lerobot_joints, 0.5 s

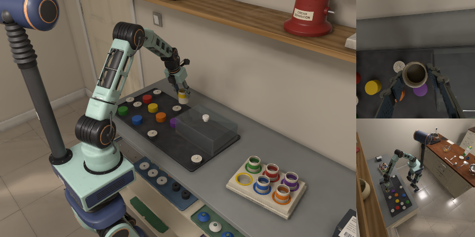R joints -19 40 3 90 -9 30 15, 635 220 983, 34 9 -94, 23 -97 -1, 53. Torso joints 412. Base. Camera -310 -869 1865, 52 62 -59, 75 -66 -5
{"j1.pos": -18.6, "j2.pos": 39.5, "j3.pos": 3.4, "j4.pos": 90.4, "j5.pos": -8.8, "j6.pos": 29.9, "j7.pos": 14.7, "grip.pos": 39, "t1.pos": 412.1, "forward.pos": 0.0, "left.pos": 0.0, "turn_left.pos": 0.0}

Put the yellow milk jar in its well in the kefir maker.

{"j1.pos": -10.7, "j2.pos": 27.8, "j3.pos": -1.0, "j4.pos": 105.0, "j5.pos": -7.2, "j6.pos": 27.5, "j7.pos": 17.6, "grip.pos": 31, "t1.pos": 411.7, "forward.pos": -0.1, "left.pos": -0.1, "turn_left.pos": 0.0}
